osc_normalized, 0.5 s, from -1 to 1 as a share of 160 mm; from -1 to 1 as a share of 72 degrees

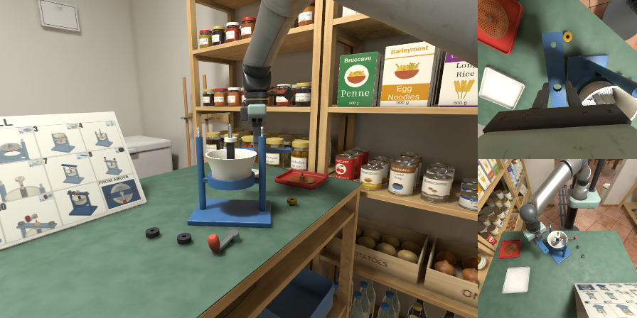R 605 -362 160, 0 0 -100, -61 79 0, 32. Base. Camera 166 212 292, 65 -73 -22, -75 -66 -2

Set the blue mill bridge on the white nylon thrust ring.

[-0.040, 0.428, 0.597, 0.000, 0.001, -0.019, 1.00, 0.000, 0.000, 0.000]
